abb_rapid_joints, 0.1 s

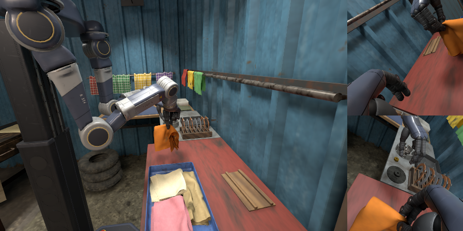R joints -26 19 -2 90 29 -85 -43, 399 73 1004, -6 1 -100, 24 97 -1, 0, tips 17 44 122, 23 57 125, 6 54 124, -10 43 56, -22 42 51. L joints 50 7 1 86 59 -96 -90, 402 316 972, 27 -26 -93, -66 65 -38, 45, tips 15 -17 124, 24 -77 125, 7 -77 125, -10 -40 66, -21 -39 60. Torso joints 766. Base. Camera 359 -689 1290, 8 95 -29, 99 -10 -5
T_ROB_R: MoveAbsJ [-26.3,19.1,-2.1,89.6,28.9,-84.5,-43.1], vmax, fine, tool0;
T_ROB_R: g_MoveTo 0.0;
T_ROB_R: Set_thumb [16.6,43.6,122.5];
T_ROB_R: Set_index [23.3,56.8,125.2];
T_ROB_R: Set_middle [5.8,53.7,124.4];
T_ROB_R: Set_ring [-10.3,42.9,55.8];
T_ROB_R: Set_little [-21.9,41.8,51.1];
T_ROB_L: MoveAbsJ [49.6,7.1,1.1,86.0,59.1,-96.0,-90.0], vmax, fine, tool0;
T_ROB_L: g_MoveTo 45.1;
T_ROB_L: Set_thumb [14.9,-16.9,124.3];
T_ROB_L: Set_index [23.7,-76.8,125.2];
T_ROB_L: Set_middle [6.5,-77.2,125.3];
T_ROB_L: Set_ring [-9.6,-40.5,65.9];
T_ROB_L: Set_little [-21.3,-38.7,59.6];
Set_torso [766.1];
Set_base [0.0,0.0,0.0];

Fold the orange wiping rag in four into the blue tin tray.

T_ROB_R: MoveAbsJ [-25.8,14.0,-1.5,97.1,26.0,-86.5,-36.5], vmax, fine, tool0;
T_ROB_R: Set_thumb [17.6,57.7,116.4];
T_ROB_R: Set_index [22.0,48.7,121.8];
T_ROB_R: Set_middle [5.4,46.0,120.3];
T_ROB_R: Set_ring [-10.8,43.3,56.0];
T_ROB_R: Set_little [-21.2,41.6,51.4];
T_ROB_L: MoveAbsJ [49.6,7.1,1.1,86.0,59.1,-95.9,-90.0], vmax, fine, tool0;
T_ROB_L: g_MoveTo 45.5;
T_ROB_L: Set_thumb [14.9,-16.7,124.3];
T_ROB_L: Set_index [23.7,-76.3,125.2];
T_ROB_L: Set_middle [6.5,-76.5,125.3];
T_ROB_L: Set_ring [-9.6,-40.5,66.0];
T_ROB_L: Set_little [-20.8,-39.6,59.3];
Set_base [0.1,0.0,0.0];
